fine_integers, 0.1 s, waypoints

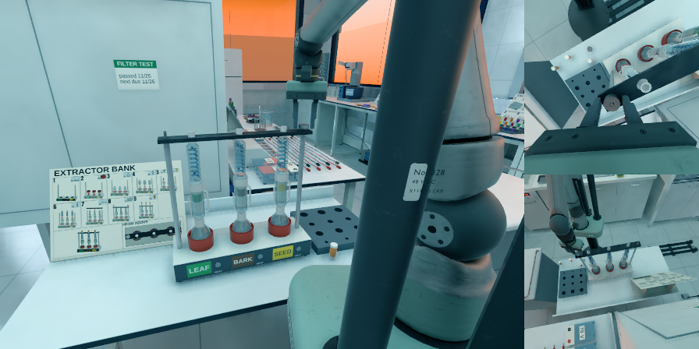R 487 146 430, 0 0 -100, 10 99 0, 38. Base. Camera -281 272 569, 93 0 -36, 0 -100 1
48739,14556,42989,1612,31369,-60,3810,0,0,0

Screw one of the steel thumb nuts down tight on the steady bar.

48739,14576,43001,3532,31213,-60,10,7,-4,-2
